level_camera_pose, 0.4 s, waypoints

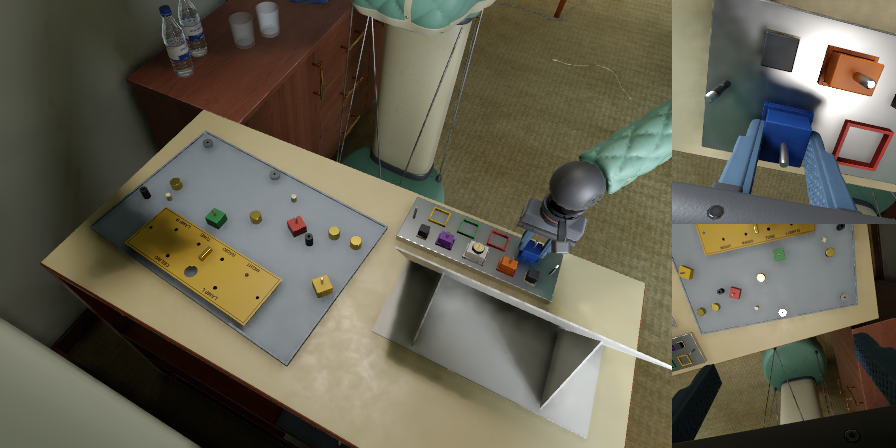R -221 296 664, 0 100 0, -85 0 53, 110. L 434 793 497, 1 100 0, -88 1 47, 33. Camera 1660, 1 82 58, 100 -1 0
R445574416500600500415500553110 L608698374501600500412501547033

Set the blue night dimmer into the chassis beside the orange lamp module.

L608699374501600500412501547000
